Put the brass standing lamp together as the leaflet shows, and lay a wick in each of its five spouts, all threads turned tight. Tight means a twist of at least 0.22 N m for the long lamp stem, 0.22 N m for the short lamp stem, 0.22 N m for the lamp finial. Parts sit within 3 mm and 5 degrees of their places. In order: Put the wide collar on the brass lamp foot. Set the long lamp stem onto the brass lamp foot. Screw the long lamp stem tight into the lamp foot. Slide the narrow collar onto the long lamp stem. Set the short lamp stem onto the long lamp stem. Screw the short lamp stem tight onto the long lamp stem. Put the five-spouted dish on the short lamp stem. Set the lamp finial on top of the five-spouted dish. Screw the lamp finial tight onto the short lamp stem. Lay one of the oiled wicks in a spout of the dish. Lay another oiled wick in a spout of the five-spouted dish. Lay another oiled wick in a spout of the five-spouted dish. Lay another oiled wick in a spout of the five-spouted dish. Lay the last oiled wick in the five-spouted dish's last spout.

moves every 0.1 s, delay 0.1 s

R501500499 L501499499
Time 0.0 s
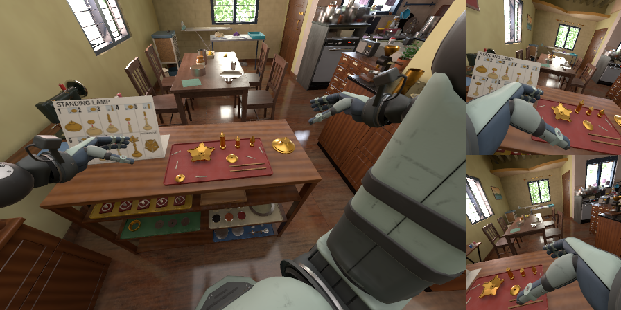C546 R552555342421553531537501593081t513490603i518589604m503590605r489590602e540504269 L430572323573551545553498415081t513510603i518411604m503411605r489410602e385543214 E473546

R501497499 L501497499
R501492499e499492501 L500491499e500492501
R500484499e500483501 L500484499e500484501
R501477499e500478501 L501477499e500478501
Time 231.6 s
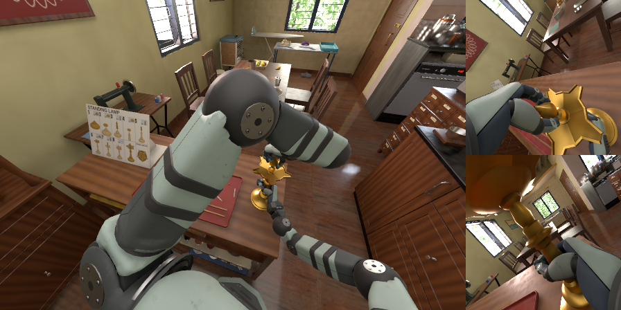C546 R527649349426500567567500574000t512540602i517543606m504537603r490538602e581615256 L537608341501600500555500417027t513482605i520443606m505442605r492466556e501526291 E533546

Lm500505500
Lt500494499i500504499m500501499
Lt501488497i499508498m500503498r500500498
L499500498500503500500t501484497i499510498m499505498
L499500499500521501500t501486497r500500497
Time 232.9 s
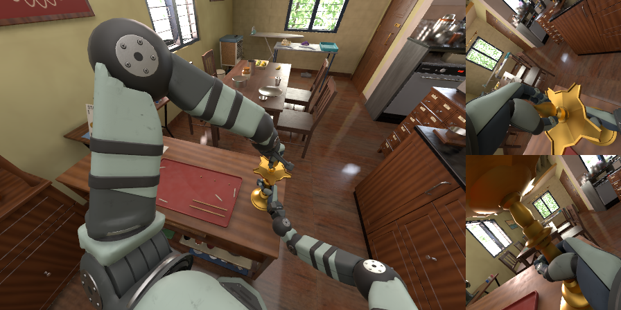C546 R527649349426500567567500574000t512540602i517543606m504537603r490538602e581615256 L537608341500600500430500429021t513479604i521445606m505445605r492466549e468517302 E533546

L499502497499554500500
L499501497499554501500
L498501498500554501500
L498501498499554500500t501485496r500499499
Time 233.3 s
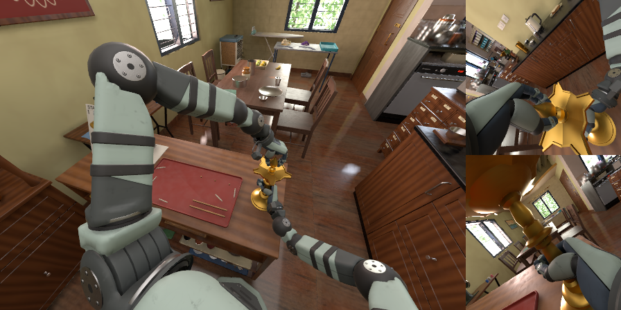C546 R527649348426500567567500574000t512540602i517543606m504537603r490538602e581615256 L538608341500600500400500499021t512479604i520445606m505445605r492465548e457524312 E533546

L498501498499554501500
L498501498499555501500
L498501498500554501500
L498501498500554501500
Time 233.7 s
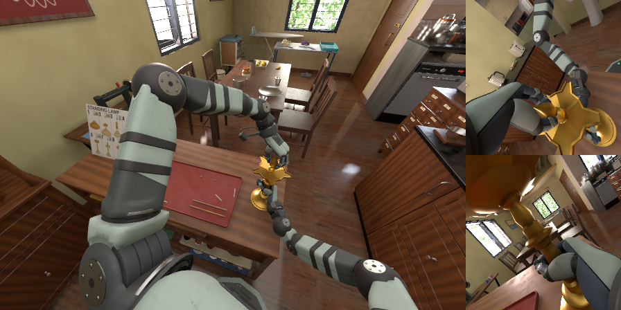C546 R527649349426500567567500574000t512540602i517543606m504537603r490538602e581615256 L537608341501600500436500577021t512479604i520445606m505445605r492464547e469535320 E533546

L498501498500554501500
L498500498500553501500
L498500498500553502500
L499500499500554502500e541527493
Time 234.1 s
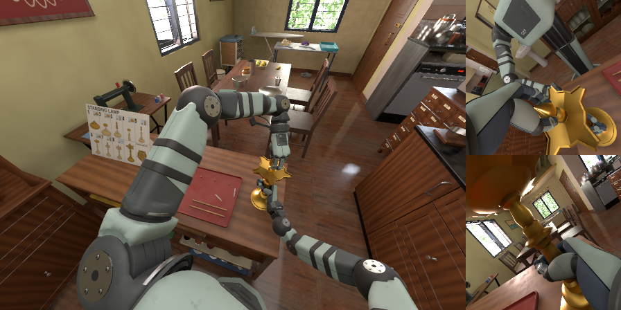C546 R527649349426500567567500574000t512540602i517543606m504537603r490538602e581615256 L537609341501600500509500600021t512479604i520446606m505445605r492464547e485546321 E533546

L499500499500553501500t502489498i499508498m500505499
L499500499500553501500t500496499i500503499m500502499e535510482
L499500499500550501500t499500500i500499500m500499500
L499499499500532501500t500501500
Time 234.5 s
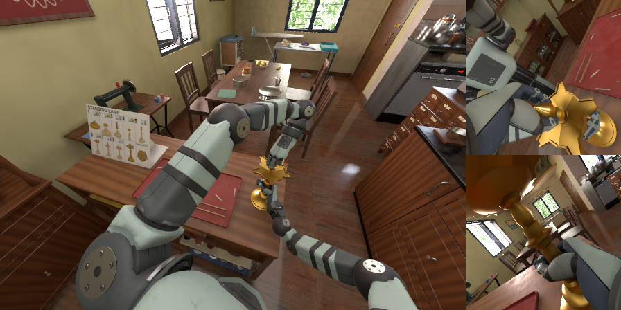C546 R527649349426500567567500574000t512540602i517543606m504537603r490538602e581615256 L537609341500600500569500572023t512480604i521445606m505445605r492464547e496550317 E533546

Li499499500m500499500
Lt500501500m500499500
Lt500503500i500497500m500497500
Lt500507500i500492500m500493500r500501502
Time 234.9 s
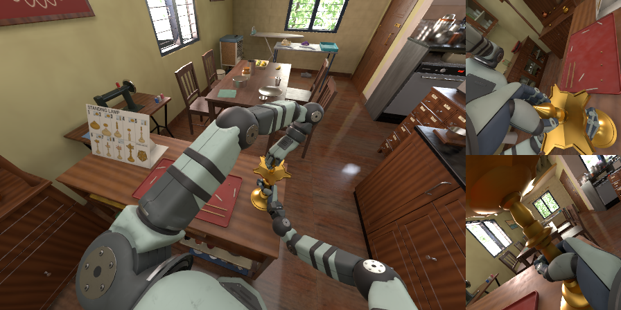C546 R527649349426500567567500574000t512540602i517543606m504537603r490538602e581615256 L537609341500600500582500557027t512482604i520443606m505442605r492464547e501550314 E533546

Lt500508500i500490500m500490500r500501504
L499499497t501505500i500493499m500493500r500501506
L499499497t501501500
Lr500501504
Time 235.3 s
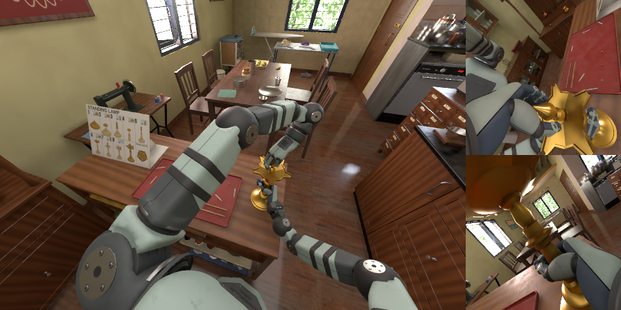C546 R527649349426500567567500574000t512540602i517543606m504537603r490538602e581615256 L537609341500600500582500558042t512488604i520434605m505434605r492466552e500550314 E533546

hold
Lr500500502
hold
L499500498500489499500
L499500498501468499500
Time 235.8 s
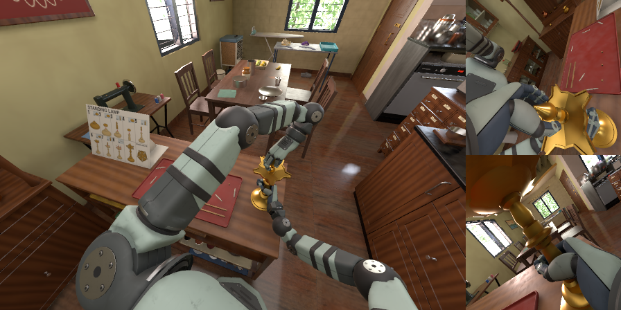C546 R527649349426500567567500574000t512540602i517543606m504537603r490538602e581615256 L537609341500600500578500562042t513488604i520433605m505433605r492466555e500550314 E533546

L499500499501452500500
L498500499500447500500
L498499499500447500500
L499499498500447499500
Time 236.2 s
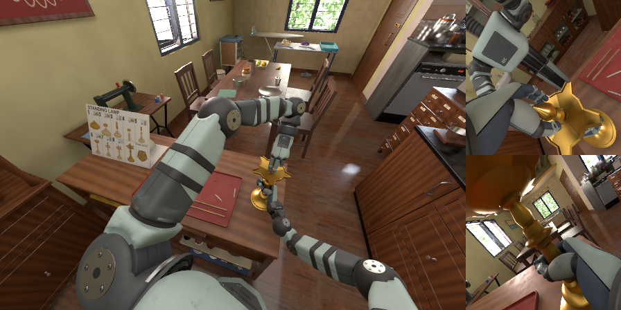C546 R527649349426500567567500574000t512540602i517543606m504537603r490538602e581615256 L537609340500600500526500597042t513488604i520433605m505433605r492466555e492547318 E533546

L499500498500447499500
L499499498500447500500
L500499499501447500500e455483502
L500499499501448500500
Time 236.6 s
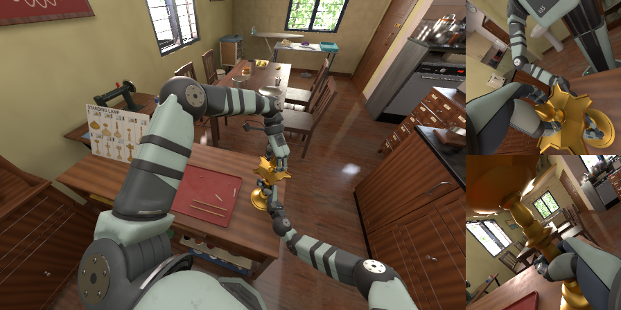C546 R527649349426500567567500574000t512540602i517543606m504537603r490538602e581615256 L537609340499600500450500586042t513488604i520433605m505433605r492466555e474539321 E533546

L499500499501448500500
L500500498501447499500
L501499498501447499500
L501499499501447500500
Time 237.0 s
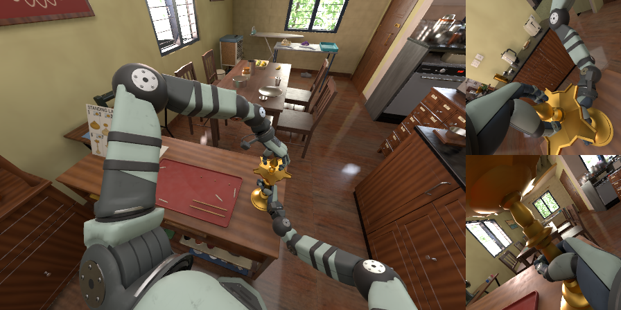C546 R527649349426500567567500574000t512540602i517543606m504537603r490538602e581615256 L537609340500600500404500527042t513488604i520433605m505433605r492466555e457533320 E533546

L501499499501447500500
L501499499501447500500
L501498499501447500500
L501498499501446500500
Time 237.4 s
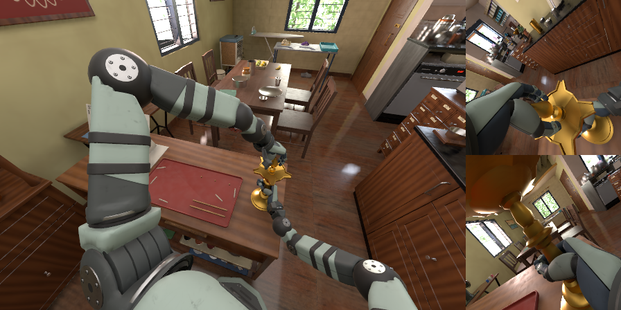C546 R527649349426500567567500574000t512540602i517543606m504537603r490538602e581615256 L537609340500600499413499451042t513488604i520433605m505433605r492466555e455526314 E533546

L501498499501446500500
L501498499501446500500
L501498499501447500500
L501499499501447500500
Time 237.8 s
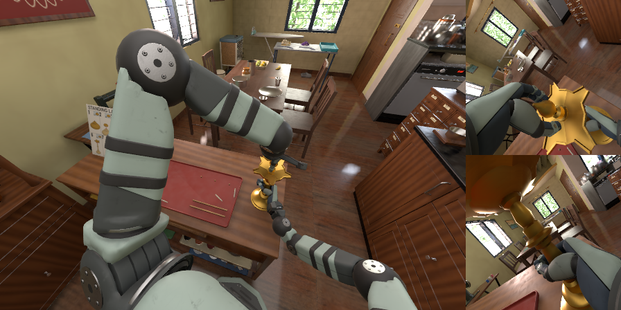C546 R527649349426500567567500574000t512540602i517543606m504537603r490538602e581615256 L537609341500600499482499402042t513488604i520433605m505433605r492466555e480520302 E533546

L500499499501446500500
L500500498501446500500
L500499498501458500500e540521485
L501499498500479500500
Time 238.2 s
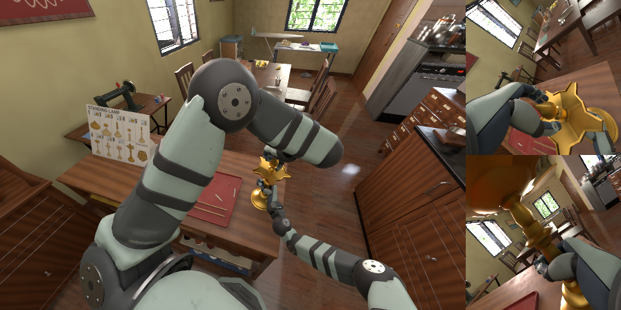C546 R527649349426500567567500574000t512540602i517543606m504537603r490538602e581615256 L537609341500600500547500412042t513488604i520433605m505433605r492466555e496525296 E533546

hold
hold
L498500499
L499500500
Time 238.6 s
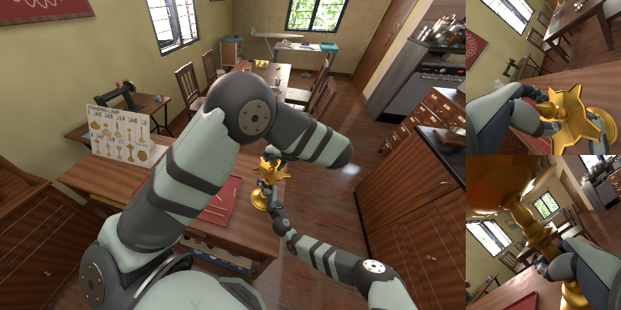C546 R527649349426500567567500574000t512540602i517543606m504537603r490538602e581615256 L537609340500600500556500417042t513488604i520433605m505433605r492466555e501528294 E533546

L499499501
L498499501
hold
hold
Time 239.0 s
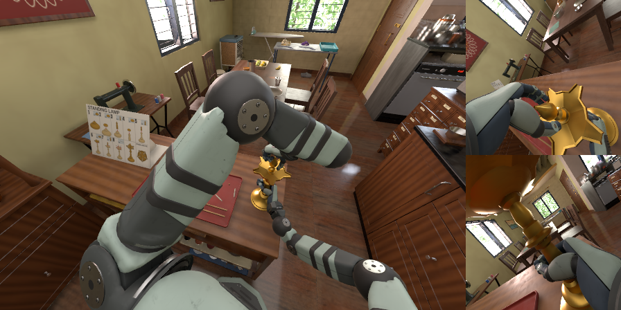C546 R527649349426500567567500574000t512540602i517543606m504537603r490538602e581615256 L537609341500600499555500417042t513488604i520433605m505433605r492466555e501528294 E533546

Lt500498500i500502500m500502500
Lt500495500i500505500m500505500
hold
Lt500495500i500504500m500505500
Lt500496500i500504500m500505500
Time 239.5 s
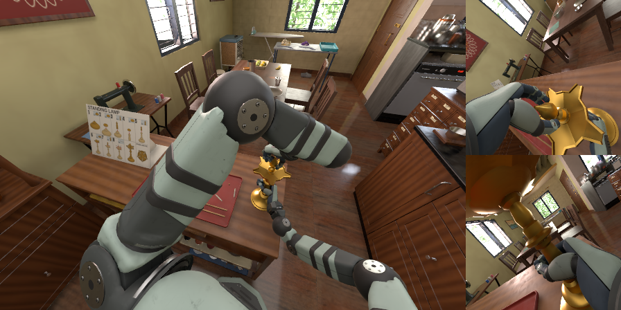C546 R527649349426500567567500574000t512540602i517543606m504537603r490538602e581615256 L537609341500600499555500417033t513484605i520438605m505438605r492466555e501528294 E533546

Lt500496500i500504500m500505500
Lt500501500i500504500m500505500
Li500504500m500505500
Li500504500m500505500
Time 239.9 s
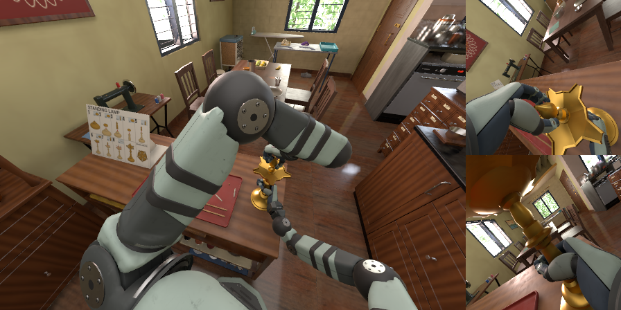C546 R527649349426500567567500574000t512540602i517543606m504537603r490538602e581615256 L537609341500600500555500417027t513483605i520443605m505445605r492466555e501528294 E533546

Li500504500m500505500
Li499504500m500500499
Lt500494499i499501500m500502499
Lt501487498i499503499m500505498r500500498
Lt501486497i499505498m500506498
L499499499501503500500r500500497
L499499500500521500500i499507498m499508497
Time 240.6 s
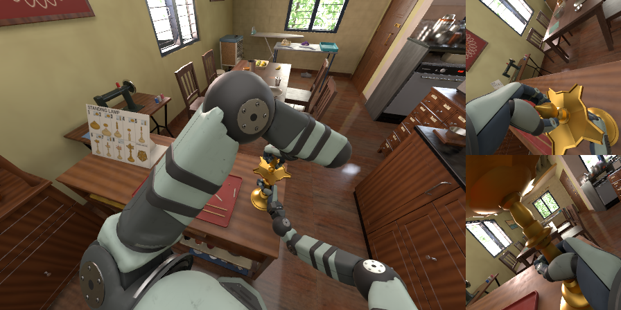C546 R527649349426500567567500574000t512540602i517543606m504537603r490538602e581615256 L537609341500600500555500417023t513481604i520445605m506447605r492466554e500527294 E533546

L499499500500541500500r500500498
L498499499499552500500m500507498r500500498
L498500498499554500500
L499500498499553500500t498486497i499507498r500500498
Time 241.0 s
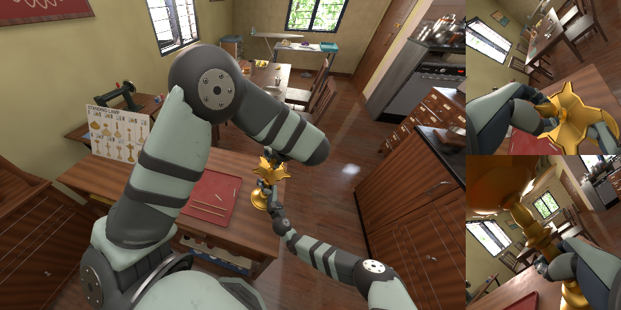C546 R527649349426500567567500574000t512540602i517543606m504537603r490538602e581615256 L537609341500600500499500400022t515481604i520445605m505448605r492466551e483519298 E533546

L499501497499553500500t498485497i499508498m500508497r500500498
L499501497499554500500t498484496i499510497m499509496r500500498
L498501497499554500500r500499498
L498502497499554500500
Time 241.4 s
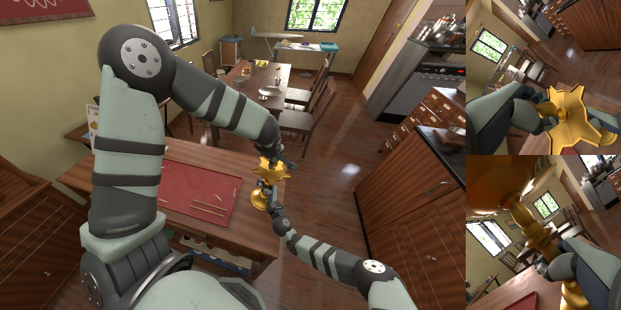C546 R527649349426500567567500574000t512540602i517543606m504537603r490538602e581615256 L537609341500600500437500422021t514480604i520444605m505447606r492466549e466519305 E533546

L498502497499554501500t499485496
L498501497499554501500
L498501497499555501500r499499499
L498501498499554501500
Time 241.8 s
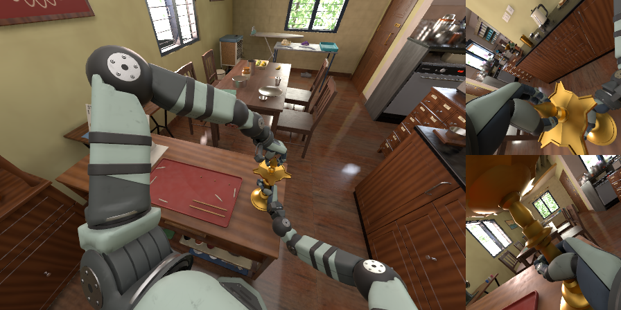C546 R527649348426500567567500574000t512540602i517543606m504537603r490538602e581615256 L537608341500600501401500489021t512479604i520444605m504447606r492465548e455526314 E533546

L497501498499554501500
L497501498499555501500
L497500498499555501500
L497500499499554501500
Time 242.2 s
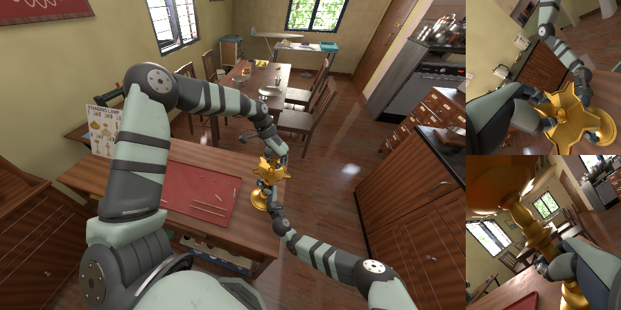C546 R527649349426500567567500574000t512540602i517543606m504537603r490538602e581615256 L537609341501600501429500570021t512479604i520445605m504447606r491464547e468535321 E533546

L497500499500554502500
L497500499500554502500
L497499499500553502500
L497499499500553501500e541524492
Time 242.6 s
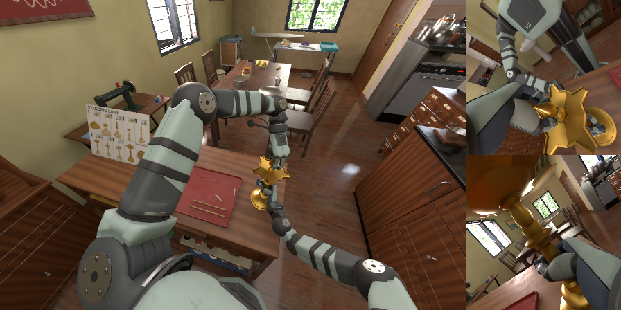C546 R527649349426500567567500574000t512540602i517543606m504537603r490538602e581615256 L537609341501600500489500599021t511479604i520445605m504447606r491464547e481543321 E533546

L497499499500554501500t502489498i499508498m500508497
L498499499500554501500t501496499i500503499m500503499
L498499500501550502500t501500500i500499500m500499500e530506482
L498498500501532501500t500500499
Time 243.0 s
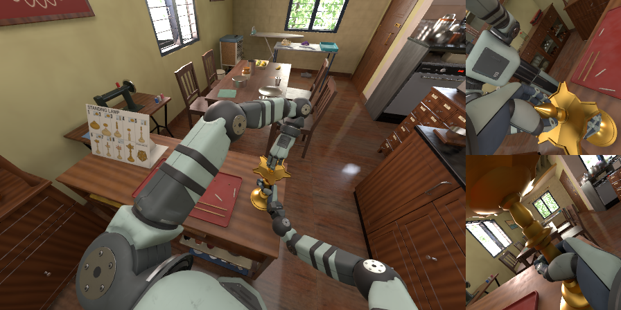C546 R527649349426500567567500574000t512540602i517543606m504537603r490538602e581615256 L537609341501600500569499572022t511480604i521445605m504446606r491464547e499549315 E533546

L498498499500509501500t500501500i500499500m500499500
L498499500500480500500i500499500
L499500500501458500500t500502500i500497500m500498500
L498500499500448500500t500505500i500494500m500492499r500501502
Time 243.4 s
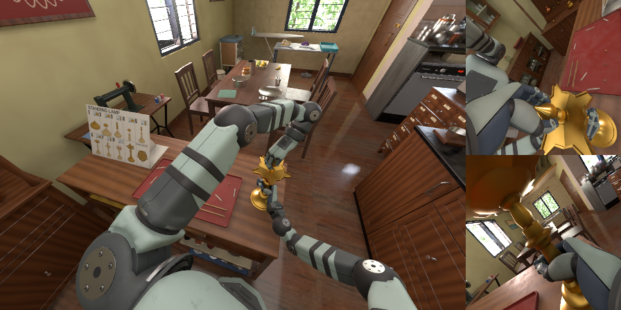C546 R527649349426500567567500574000t512540602i517543606m504537603r490538602e581615256 L537609341500600500568500573027t511482604i521443605m504443606r491464547e496549316 E533546

L499500498500447500500t501507500i499491500m501487498r500501504
L499500499500447500500t501505500m501490499r500501504
L499500498501447500500t501502500m501496500r501501505
L499500498501447500500r501501504
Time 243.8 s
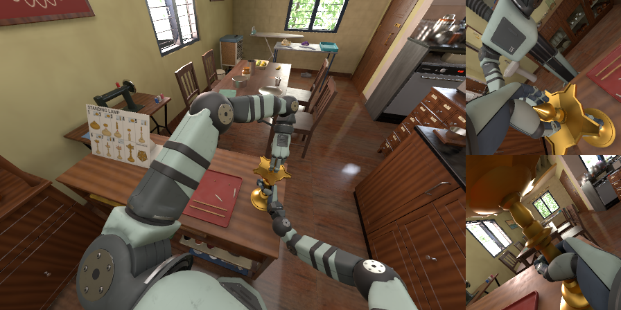C546 R527649349426500567567500574000t512540602i517543606m504537603r490538602e581615256 L537609341500600500507500600042t512488604i520435605m505433605r491465550e486544320 E533546

L500499498500447499500r500501504
L500499499500447499500m500501500
L500499499500447500500
L500500499501447500500
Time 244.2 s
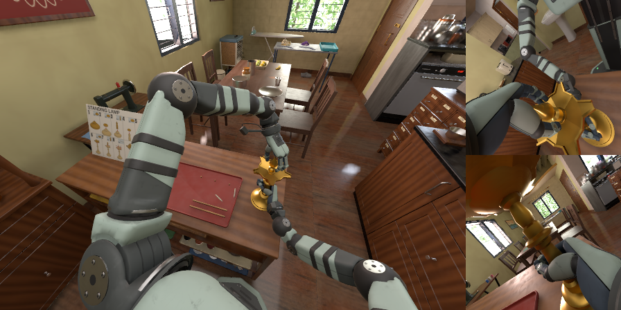C546 R527649349426500567567500574000t512540602i517543606m504537603r490538602e581615256 L537609341500600500435500576043t512488604i520433605m505433605r491466555e467536321 E533546

L500500499501447500500e468489492
L500499498501447500500
L500499499501447500500
L501498499501446500500
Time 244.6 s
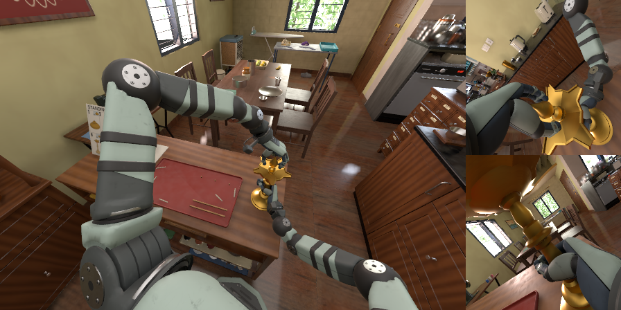C546 R527649349426500567567500574000t512540602i517543606m504537603r490538602e582615256 L537609341499600499400499498042t512488604i520433605m505433605r491466555e453528316 E533546

L501499499501447500500
L502499499502447500500
L501498499502447500500
L501498499501447500500e553490478
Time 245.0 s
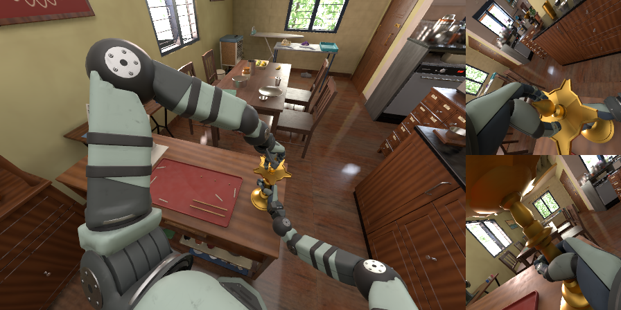C546 R527649349426500567567500574000t512540602i517543606m504537603r490538602e582615256 L537609341499600499431499428042t512488604i520433605m505433605r491466555e466520307 E533546

L501498499501447499500
L501499499501446499500
L501499499501446500500
L501499499501446500500
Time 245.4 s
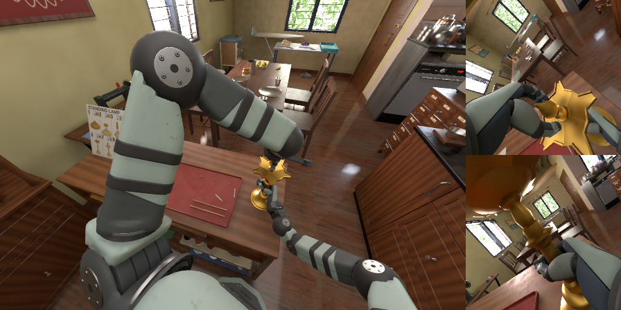C546 R527649349426500567567500574000t512540602i517543606m504537603r490538602e581615256 L536609341501600500501500400042t512488604i520433605m505433605r491466555e488521298 E533546

L501500498500450500500
L501500497500468500500
L500499498500488500500
L498499499
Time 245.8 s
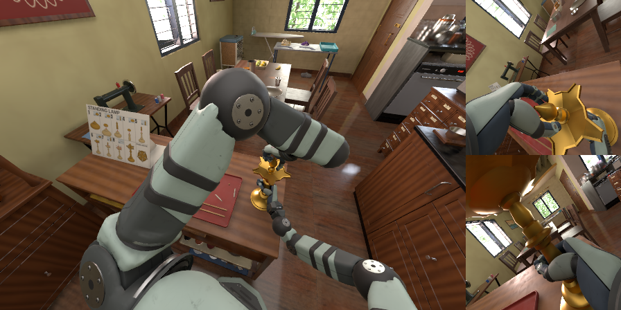C546 R526649349426500567567500574000t512540602i517543606m504537603r490538602e580615256 L537609341500600500556500417042t512488604i520433605m505433605r491466555e500528295 E533546

hold
hold
hold
L500500500
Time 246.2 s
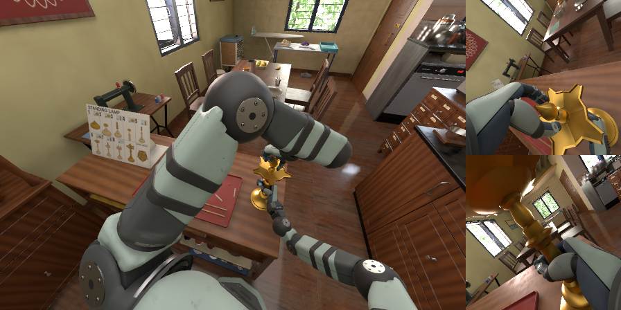C546 R527649349426500567567500574000t512540602i517543606m504537603r490538602e581615256 L537609341500600500556500417042t512488604i520433605m505433605r491466555e501528295 E533546

hold
hold
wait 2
L500499498t500498500i500502500m500502500
Lt500495500i500505500m500505500
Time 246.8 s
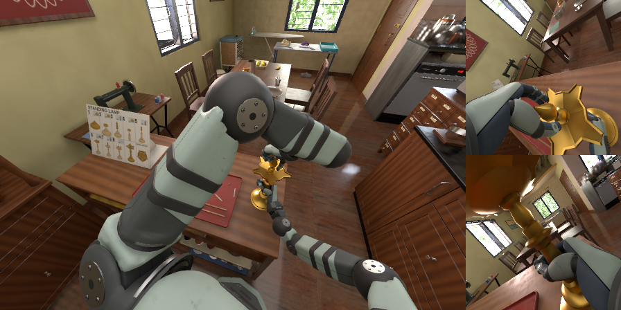C546 R527649349426500567567500574000t512540602i517543606m504537603r490538602e581615256 L537609341500600500556500417042t512488604i520433605m505433605r491466555e501528295 E533546

Lm500505500
Lt500495500i500505500m500505500
Lt500496500i500505500m500505500
Lt500496500i500505500m500505500
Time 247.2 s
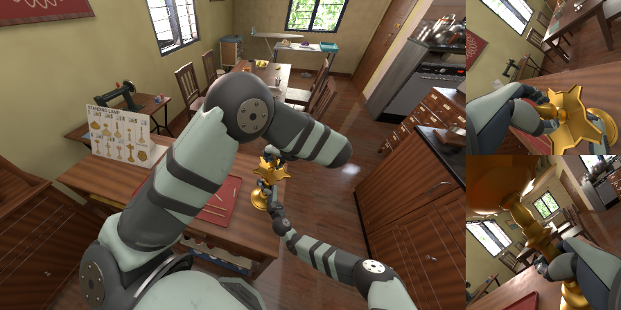C546 R527649349426500567567500574000t512540602i517543606m504537603r490538602e581615256 L537609341500600500556500417030t513483604i520440605m505440605r491466555e501528295 E533546

L499499499t500501500i500505500m500505500
Li500505500m500505500
L499499499i500505500m500505500
Li500500499m500505500
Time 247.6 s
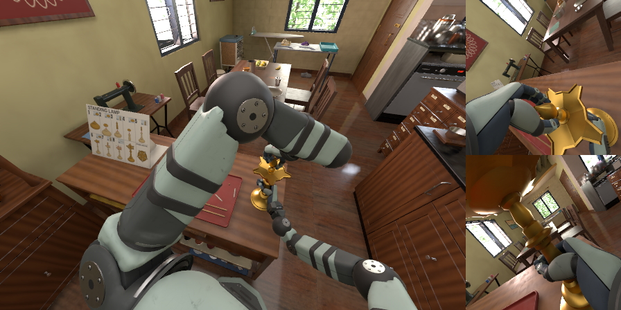C546 R527649349426500567567500574000t512540602i517543606m504537603r490538602e581615256 L537609341500600500556500417026t513484604i520444606m505445605r491466555e501528295 E533546

Lt500493499i500503499m500502499
Lt501486497i499506498m500504497r500500498
L500499498500504500500t501482496i499509498m500507496
L499499499500522500500r500500497
L499499499500541500500i499510497m499509497
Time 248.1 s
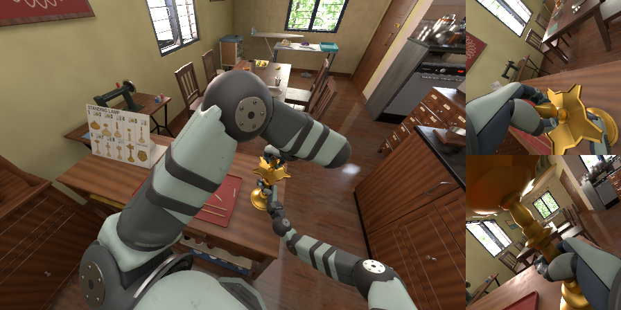C546 R527649349426500567567500574000t512540602i517543606m504537603r490538602e581615256 L537609341500600500551500414023t513481604i520445605m506446605r491466553e500528295 E533546

L499499499500551500500r500500498
L499500499499553500500t501484496r500500498
L499500498499553500500
L499501498499553500500m500507497r500499498
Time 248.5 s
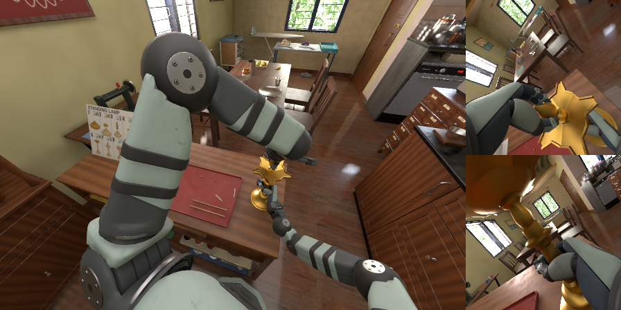C546 R527649349426500567567500574000t512540602i517543606m504537603r490538602e581615256 L537609341500600500471500404022t514480604i521445605m505447605r491466551e477519301 E533546

L499501497499554500500
L498501497499554500500t499485496i498510497m500508497r500499498
L498501497499554500500
L499501498499554500500
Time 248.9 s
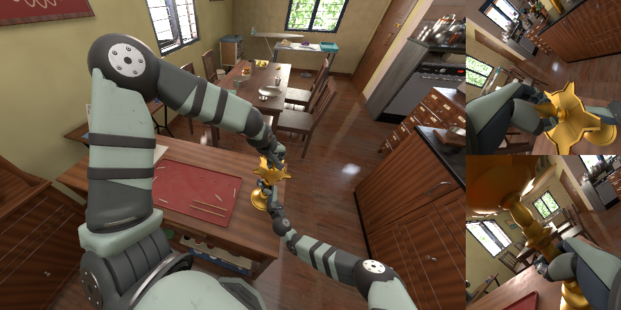C546 R527649349426500567567500574000t512540602i517543606m504537603r490538602e581615256 L537609341500600500417500444022t513479604i521445605m505446605r491465549e461521309 E533546

L499501498499554500500r500499499
L498501498499554501500
L498501498500554501500
L498501499499554501500
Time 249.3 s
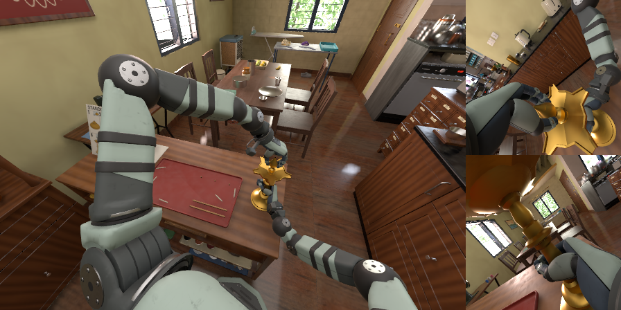C546 R527649349426500567567500574000t512540602i517543606m504537603r490538602e581615256 L537609341500600500404500528022t512480604i521445605m504446605r491464548e457530318 E533546

L498501499499554501500
L498500499499554501500
L498500499500554501500
L498500499500554501500
